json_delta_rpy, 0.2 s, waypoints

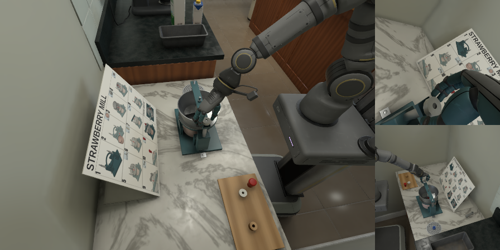R 490 83 192, -1 -1 -100, 86 51 -2, 34, tips 13 16 104, 20 62 105, 5 63 105. Base. Camera 566 455 666, -2 -60 -80, -100 0 3

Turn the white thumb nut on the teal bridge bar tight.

{"arm": {"position": {"x": 1.3, "y": 1.4, "z": 2.4}, "rotation": {"roll": 0.7, "pitch": -0.7, "yaw": 29.9}, "thumb": {"thumb_x": 0.2, "thumb_y": 0.1, "thumb_z": 0.0}, "index": {"index_x": 0.0, "index_y": 0.2, "index_z": 0.0}, "middle": {"middle_x": 0.0, "middle_y": 0.7, "middle_z": 0.1}}, "base": {"forward": -0.1, "left": 0.0, "turn_left": 0.0}}
